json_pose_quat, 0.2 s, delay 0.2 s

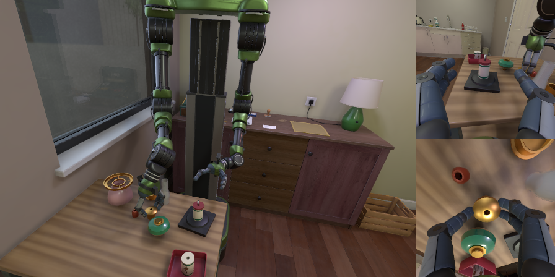R 571 -108 804, 0 0 -100, -85 53 0, 41, tips 0 -29 145, 12 29 147, -12 30 147. L 426 107 876, 98 -18 0, -18 -98 0, 105, tips 0 62 146, 12 -61 147, -12 -61 147. Base. Camera 1175 179 1420, -91 -11 -41, -14 99 6
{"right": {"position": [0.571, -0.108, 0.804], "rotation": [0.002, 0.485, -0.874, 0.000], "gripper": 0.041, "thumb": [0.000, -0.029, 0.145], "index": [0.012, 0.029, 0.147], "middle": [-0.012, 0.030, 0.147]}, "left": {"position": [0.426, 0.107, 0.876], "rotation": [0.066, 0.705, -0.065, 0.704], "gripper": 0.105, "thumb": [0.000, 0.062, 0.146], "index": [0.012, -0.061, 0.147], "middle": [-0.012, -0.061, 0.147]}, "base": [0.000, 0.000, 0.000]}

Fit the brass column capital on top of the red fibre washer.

{"right": {"position": [0.568, -0.078, 0.855], "rotation": [0.000, 0.509, -0.861, -0.001], "gripper": 0.026, "thumb": [0.000, -0.017, 0.142], "index": [0.012, 0.018, 0.144], "middle": [-0.012, 0.018, 0.144]}, "left": {"thumb": [0.000, 0.061, 0.145]}}
